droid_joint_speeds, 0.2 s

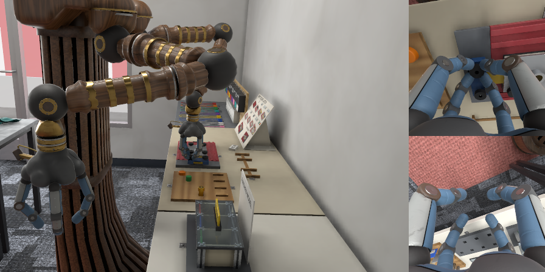R joints 37 87 103 122 100 81 0, 48 -721 198, 0 0 -100, 94 34 0, 60, tips 0 -40 179, 40 0 179, 0 40 179, -40 0 179. L joints 23 101 -146 137 -130 46 -107, 368 147 55, 0 0 -100, -62 78 0, 23, tips 0 21 178, 21 1 179, 1 -21 178, -21 0 179. Torso joints 462. Base. Camera 349 -1459 644, 5 96 -29, 100 -3 5

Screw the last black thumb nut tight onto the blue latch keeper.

[0.00, -0.01, 0.01, 0.00, 0.01, -0.01, -0.01, 0.69, 0.000, 0.000, 0.000, 0.000, 0.000, 0.000, 0.000, 0.000, 0.000, 0.000, 0.000, 0.000, -0.07, 0.03, -0.07, -0.01, -0.05, -0.08, -1.70, 0.96, 0.000, 0.000, 0.000, 0.000, 0.000, 0.000, 0.000, 0.000, 0.000, 0.000, 0.000, 0.000, 0.007, 0.000, 0.000, 0.00]
